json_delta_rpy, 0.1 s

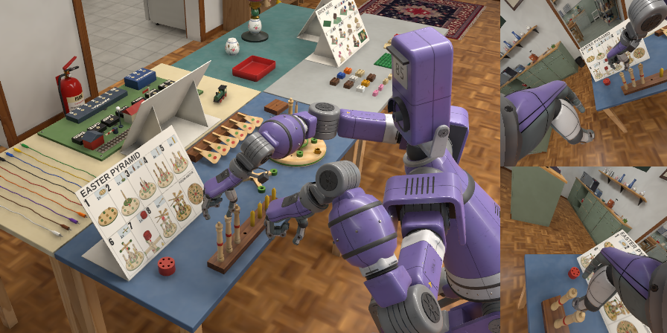R 612 170 197, 4 3 -100, 86 50 5, 28, tips 15 17 124, 15 76 126, 6 43 74, -10 40 66. L 383 359 342, 0 0 -100, -100 -4 0, 24, tips 15 -19 124, 15 -75 126, 6 -43 74, -10 -40 66. Base. Camera 195 1227 1167, 24 -78 -58, -96 -29 0

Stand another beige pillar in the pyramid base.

{"right": {"position": {"x": -0.1, "y": 0.3, "z": -10.4}, "rotation": {"roll": -0.6, "pitch": 0.3, "yaw": 0.0}, "grip": 0.21, "thumb": {"thumb_x": 0.1, "thumb_y": 1.1, "thumb_z": 0.0}, "index": {"index_x": 0.0, "index_y": -1.4, "index_z": 0.0}}}
